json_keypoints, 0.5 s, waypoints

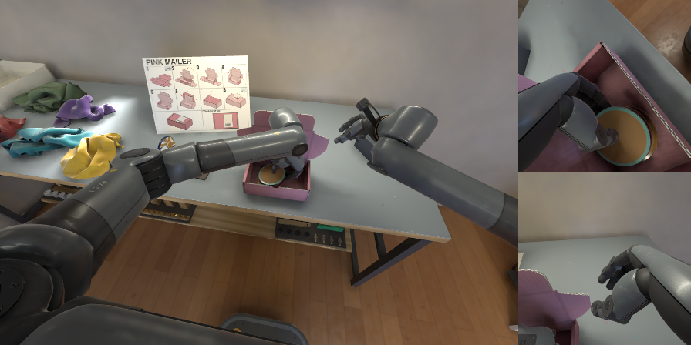R 643 -146 205, 24 52 -82, 91 -42 0, 30, tips 17 23 124, 26 70 125, 6 70 124, -13 40 67. L 597 19 49, 13 45 -88, -9 89 45, 32, tips 17 -23 123, 26 -71 125, 6 -72 124, -13 -41 62. Base. Head 10 50. Camera 126 13 608, 63 11 -77, 17 -98 0
{"right": {"points": [613.9, -208.1, 303.6, 620.2, -135.4, 205.1, 665.6, -156.4, 205.2], "thumb": [17.0, 23.5, 123.5], "index": [25.6, 70.3, 124.7], "middle": [5.6, 69.7, 124.4], "ring": [-13.1, 40.2, 67.1]}, "left": {"points": [582.1, -35.9, 154.7, 595.1, 41.8, 60.5, 599.5, -4.6, 37.2], "thumb": [17.1, -22.5, 123.3], "index": [25.7, -70.7, 124.7], "middle": [5.6, -71.6, 124.3], "ring": [-13.2, -40.6, 62.1]}, "base": [0.0, 0.0, 0.000], "head": [0.174, 0.874]}

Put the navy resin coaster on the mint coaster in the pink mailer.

{"right": {"points": [613.9, -208.1, 303.6, 620.0, -135.3, 205.1, 665.7, -156.5, 205.2], "thumb": [16.9, 23.2, 123.6], "index": [25.5, 70.2, 124.3], "middle": [5.6, 69.4, 124.5], "ring": [-13.1, 40.6, 67.0]}, "left": {"points": [576.1, -43.2, 184.9, 589.7, 23.9, 83.1, 593.2, -22.9, 65.1], "thumb": [16.7, -22.7, 123.4], "index": [25.8, -70.9, 124.6], "middle": [5.6, -69.9, 124.8], "ring": [-13.2, -40.6, 66.1]}}
